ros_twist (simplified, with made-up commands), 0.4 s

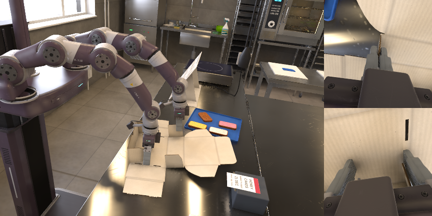R 521 -28 15, 0 0 -100, 18 -98 0, 93. L 621 167 64, 10 3 -99, 16 -99 -1, 6. Base. Camera 725 -863 691, -17 87 -46, 97 24 9

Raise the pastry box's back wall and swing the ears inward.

right_twist: {linear: {x: 0.000, y: 0.001, z: -0.001}, angular: {x: 0.00, y: 0.00, z: 0.00}}
right_gripper: {position: 0.094}
left_twist: {linear: {x: -0.120, y: -0.020, z: 0.032}, angular: {x: -0.01, y: 0.00, z: 0.00}}
left_gripper: {position: 0.000}
cmd_vel: {linear: {x: 0.000, y: 0.000}, angular: {z: 0.000}}
